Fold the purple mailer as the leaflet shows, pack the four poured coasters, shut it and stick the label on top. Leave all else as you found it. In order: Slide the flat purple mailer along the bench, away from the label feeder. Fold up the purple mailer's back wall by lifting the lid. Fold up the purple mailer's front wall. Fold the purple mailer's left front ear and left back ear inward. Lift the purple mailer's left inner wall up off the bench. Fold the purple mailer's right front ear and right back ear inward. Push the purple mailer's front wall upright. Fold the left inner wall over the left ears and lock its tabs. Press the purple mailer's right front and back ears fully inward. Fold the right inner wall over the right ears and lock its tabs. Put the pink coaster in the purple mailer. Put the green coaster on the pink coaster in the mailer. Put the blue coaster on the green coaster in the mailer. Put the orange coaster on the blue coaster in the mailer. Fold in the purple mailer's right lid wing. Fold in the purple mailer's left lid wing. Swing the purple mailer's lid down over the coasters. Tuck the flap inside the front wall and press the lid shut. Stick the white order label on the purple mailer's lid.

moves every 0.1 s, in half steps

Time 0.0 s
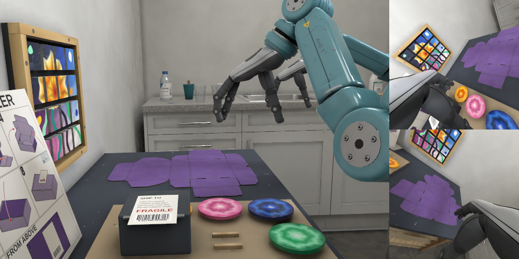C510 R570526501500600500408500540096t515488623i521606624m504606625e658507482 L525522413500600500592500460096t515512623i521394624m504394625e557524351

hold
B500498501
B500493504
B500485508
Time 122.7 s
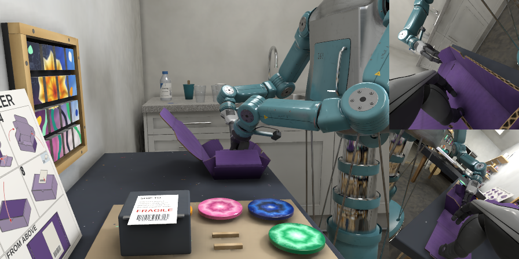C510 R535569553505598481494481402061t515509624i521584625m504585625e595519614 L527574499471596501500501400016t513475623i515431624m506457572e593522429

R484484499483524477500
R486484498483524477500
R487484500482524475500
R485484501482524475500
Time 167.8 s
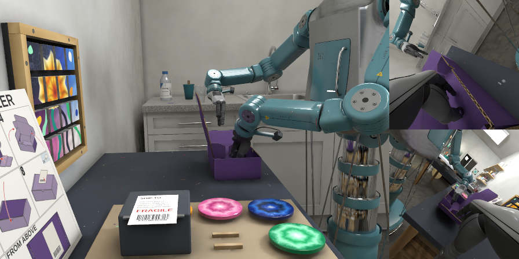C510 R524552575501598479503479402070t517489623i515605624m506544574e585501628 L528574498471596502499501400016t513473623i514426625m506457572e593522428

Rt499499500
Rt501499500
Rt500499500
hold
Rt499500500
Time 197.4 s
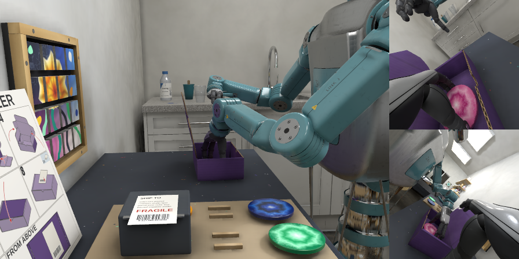C510 R519541549494583444490444418096t516464607i521629607m504630608e587529582 L513575505499600504540504408094t515516622i521407625m504407625e551536415

Lt500501500i500498500m500497500
Lt500501499i500497500m500497500
Lt501507495i500492500m500485500
Lt500510494i500481495m501477495
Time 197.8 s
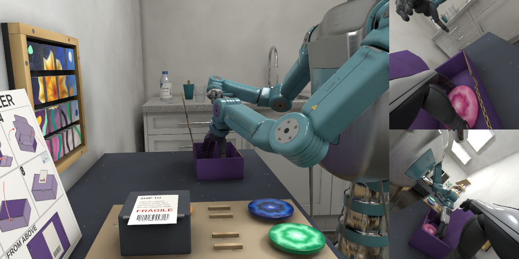C510 R519541549494583444490444418096t516464607i521629607m504630608e587529582 L513575504499600503540504408096t515519620i521402625m504401625e551536415

Lt501513492i500479491m501472489
Lt500514489i500482489m500484489
Li500486489m500489490
Lm500496495
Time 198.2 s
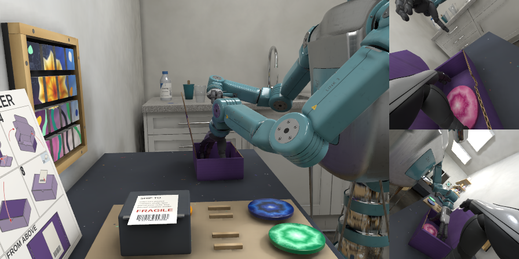C510 R519541549494583444490444418096t516464607i521629607m504630608e587529582 L513575504499600503540504408096t515534609i521379614m504376614e551536415

Lt498501499
Lt500498501
Lt501497503
Lt501498502
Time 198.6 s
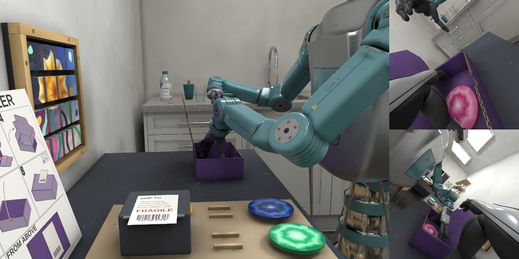C510 R519541549494583444490444418096t516464607i521629607m504630608e587529582 L513575505499600503540504408096t515534609i521374610m504373611e551536415

L500484500
L503454501
L505424497
L509406491
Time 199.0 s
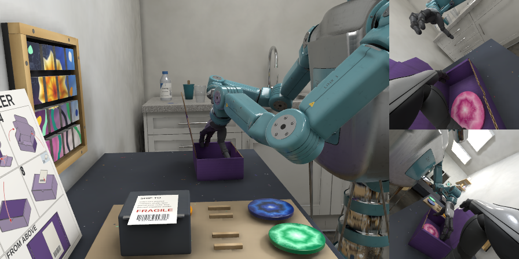C510 R519541549494583444490444418096t516464607i521629607m504630608e587529582 L514563504498600504539504408096t515533610i521374610m504373611e549534415

L513416467500498500500
L520450431500496500500
L523480403499494498500
L525494393499494498500
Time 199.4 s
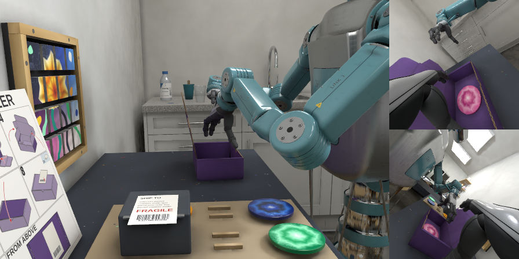C510 R519541549494582444490443418096t516464607i521629607m504630608e587529582 L518553489498600504542504410096t515533610i521374610m504373611e548534404

L525498393497494499500
L525500393497494499500
L524502391499494498500
L524502391500494500500
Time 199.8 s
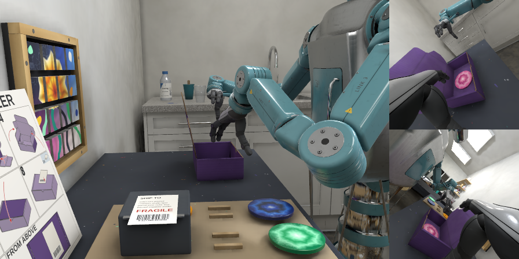C510 R519541549494582444489443418096t516464607i521629607m504630608e587529582 L523553466498600504546504412096t515533610i521374610m504373611e556535384

L524500391500494500500
L524500391499492498500
L522502392499490498500
L523504394499488498500
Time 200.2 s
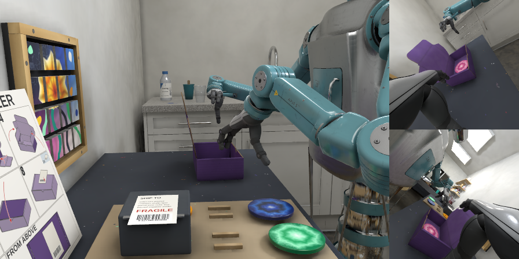C510 R519541549494582444489443418096t516464607i521629607m504630608e587529582 L528553444498600504552504415096t515533610i521374610m504373611e568530362

L523504394499486498500
L522504392498486501500
L522506392498484501500
L522506392499484498500
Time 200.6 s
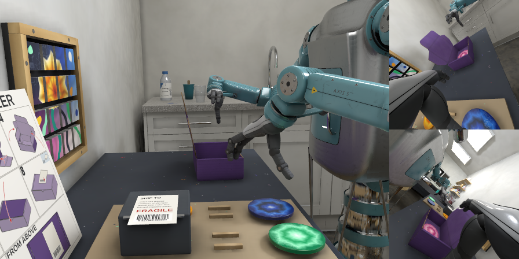C510 R519541549494582444490443418096t516464607i521629607m504630608e587529582 L533554421497600503561504421096t515533610i521374610m504373611e586514342

L521506395499484498500
L518504401500486500500
L517504406500488500500e500294487
L519502400500488500500e502324510
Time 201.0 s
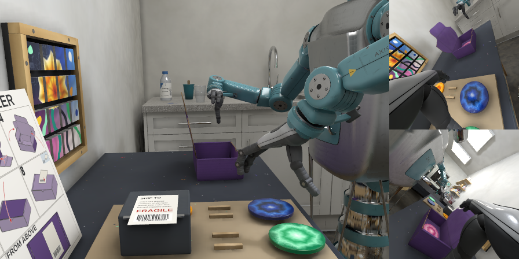C510 R519541549494582444489443418096t516464607i521629607m504630608e587529582 L537555400498600503569504427096t515533610i521374610m504373611e592475332

L520502398500486500500e516372519
L519502409500488500500
L514502431499490498500
L507500463
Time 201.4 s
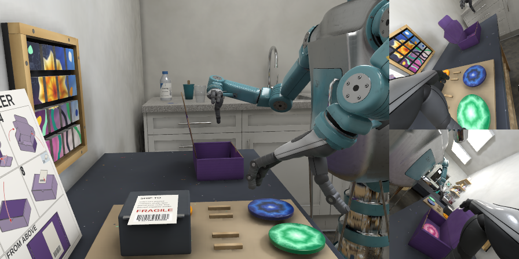C510 R519541549494582444490443418096t516464607i521629607m504630608e587529582 L540555383497600503575504433096t515533610i521374610m504373611e595455336

hold
hold
hold
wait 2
L501502502
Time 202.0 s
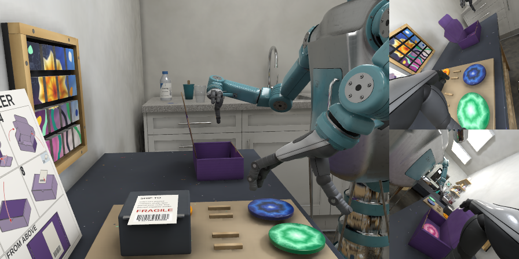C510 R519541549494583444490444418096t516464607i521629607m504630608e587529582 L541555383498600502575503433096t515533610i521374610m504373611e595453336

hold
L501500502
hold
hold
L500526500t500499501m500501501
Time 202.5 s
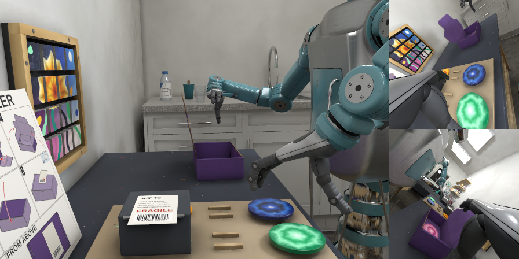C510 R519541549494583444490444418096t516464607i521629607m504630608e587529582 L541556383498600502575503433096t515533610i521374610m504373611e595454336

L503552501t500493505i500506505m500507505
L502564499t500489508i500511509m500512509
L500560500t500489507i500511509m500512509
L500548500i500512508m500512508
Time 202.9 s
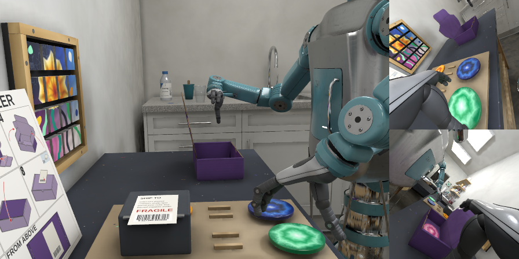C510 R519541549494583444490444418096t516464607i521629607m504630608e587529582 L541567383498600503575503433096t515524617i521383618m504384620e596468332

L500532500t500496502i500514507m500512506
L500516500t500497501i500515505m500513503
Lt500496502i500513503m500512501
Lt500493504i500508501m500511500
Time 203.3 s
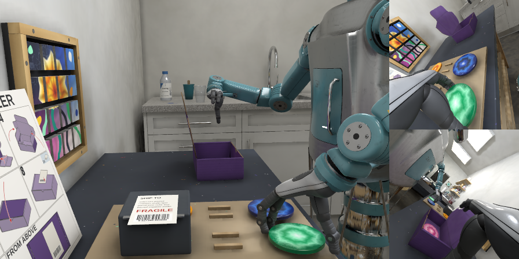C510 R519541549494583444490444418096t516464607i521629607m504630608e587529582 L541572383498600502575503433096t515518620i521401625m504399625e596473332

L500500500t500493504i500509500m500513500
Lt500489503i500501500m500513500
Lt500497501i500501500m500500501
Lt500489503i499506501m500502500
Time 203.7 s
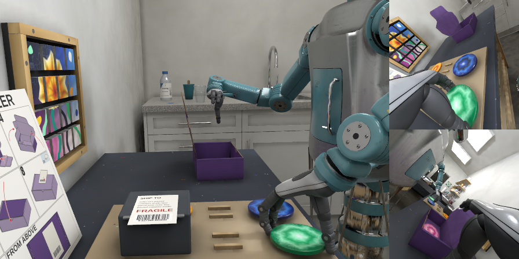C510 R519541549494583444490444418096t516464607i521629607m504630608e587529582 L541572383498600502574503433093t515513622i521404625m504406625e596473332

Lt500479505i499515502m500507500
Lt500472504i499519501m500511499
Lt500474504
Lm500512500
Lm501512499
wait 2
